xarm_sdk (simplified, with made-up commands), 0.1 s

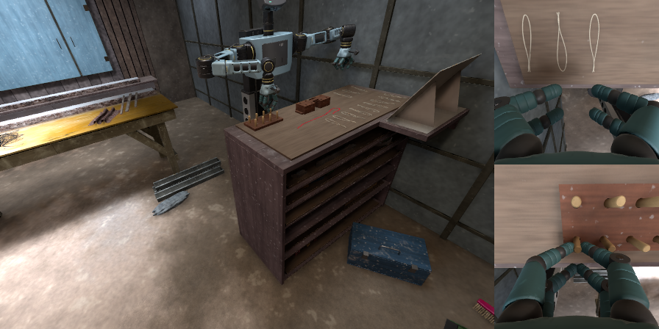R 344 -237 941, 0 0 -100, 1 -100 0, 6, tips 19 -10 131, 19 12 131, -19 6 130, -19 -5 130. L 343 358 1024, 0 0 -100, 0 -100 0, 34, tips 19 25 109, 19 -25 110, -19 -25 110, -19 25 110. Base. Camera 1301 -957 1403, -71 41 -57, 55 83 -8
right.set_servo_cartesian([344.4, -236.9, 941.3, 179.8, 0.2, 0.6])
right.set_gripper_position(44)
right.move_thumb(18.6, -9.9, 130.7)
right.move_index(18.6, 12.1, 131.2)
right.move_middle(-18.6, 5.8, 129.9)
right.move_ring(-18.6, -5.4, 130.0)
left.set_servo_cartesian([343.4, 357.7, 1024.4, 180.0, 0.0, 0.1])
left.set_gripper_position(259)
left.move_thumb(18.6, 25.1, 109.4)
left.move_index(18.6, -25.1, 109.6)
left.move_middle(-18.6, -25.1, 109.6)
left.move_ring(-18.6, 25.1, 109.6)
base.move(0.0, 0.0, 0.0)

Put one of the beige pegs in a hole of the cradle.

right.set_servo_cartesian([344.4, -236.6, 949.4, 179.8, 0.2, 0.6])
right.set_gripper_position(0)
right.move_thumb(18.6, 1.2, 125.9)
right.move_index(18.6, -4.8, 124.0)
right.move_middle(-18.6, -7.1, 123.3)
right.move_ring(-18.6, 7.2, 123.4)
left.set_servo_cartesian([343.5, 357.7, 1024.4, 179.9, 0.0, 0.1])
left.set_gripper_position(261)
left.move_thumb(18.6, 25.0, 109.5)
left.move_index(18.6, -25.4, 109.7)
left.move_middle(-18.6, -25.4, 109.7)
left.move_ring(-18.6, 25.4, 109.7)
base.move(-0.2, 0.0, 0.0)
